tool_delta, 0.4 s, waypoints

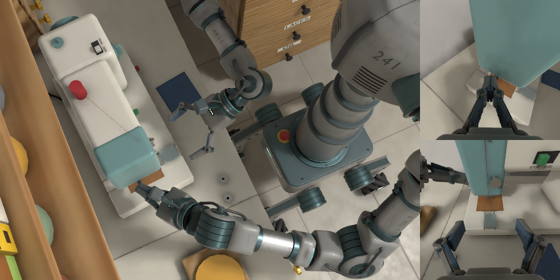R -66 1167 322, -75 51 -42, -49 0 87, 96. L -148 1152 196, -72 53 44, 52 0 85, 0. Camera 2052, 0 96 26, 100 0 0

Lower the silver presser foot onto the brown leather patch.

R499500488500500500500 L500500500500500500501
